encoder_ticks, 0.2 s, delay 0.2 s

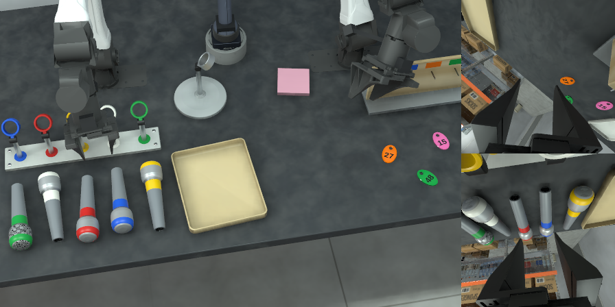R joints -2 -14 121 42 83 -10, 358 -300 117, 52 9 -85, -17 99 1, 55. L joints -16 -30 130 53 63 11, 276 274 134, 52 -33 -79, -21 85 -49, 59. Camera 1283 -83 1438, -56 4 -83, 9 100 -2
2023,1890,3421,2528,2998,1933,55,1863,1702,3528,2656,2761,2171,59

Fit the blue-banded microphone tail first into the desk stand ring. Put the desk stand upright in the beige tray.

2093,2213,3121,2701,3065,2054,55,2149,1849,3437,2754,2828,2435,50
